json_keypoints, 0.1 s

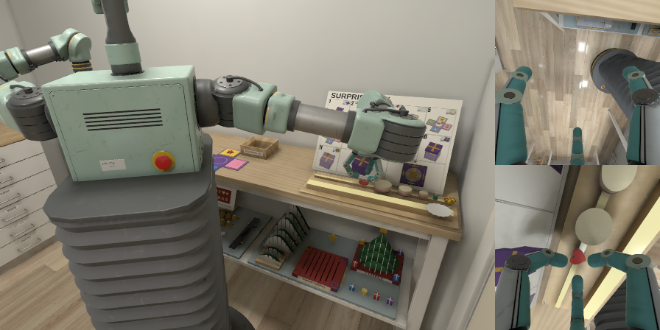R 159 -638 861, 2 -2 -100, -70 71 -3, 33, tips 0 -24 132, 22 12 132, -21 12 133. L 439 265 1056, 0 0 -100, 0 -100 0, 142, tips 0 82 147, 71 -41 147, -71 -41 147. Base. Camera -653 -199 1342, 89 -6 -44, -9 -99 -4
{"right": {"points": [156.5, -635.4, 981.2, 177.8, -656.5, 862.0, 140.3, -618.8, 860.5], "thumb": [0.0, -24.5, 132.5], "index": [21.6, 12.4, 132.4], "middle": [-21.3, 12.2, 132.5]}, "left": {"points": [438.8, 264.8, 1176.3, 438.6, 183.8, 1056.3, 438.5, 345.9, 1056.3], "thumb": [0.0, 82.0, 146.6], "index": [71.1, -41.0, 146.5], "middle": [-71.1, -41.0, 146.5]}, "base": [0.0, 0.0, 0.000]}

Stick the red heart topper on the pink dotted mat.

{"right": {"points": [156.7, -635.0, 979.6, 177.9, -656.1, 860.4, 140.6, -618.5, 858.9], "thumb": [0.0, -24.3, 132.4], "index": [21.7, 12.6, 132.5], "middle": [-21.6, 12.9, 132.4]}, "left": {"points": [438.7, 264.8, 1176.3, 438.5, 183.7, 1056.3, 438.5, 345.8, 1056.3]}, "base": [-0.1, 0.0, 0.000]}
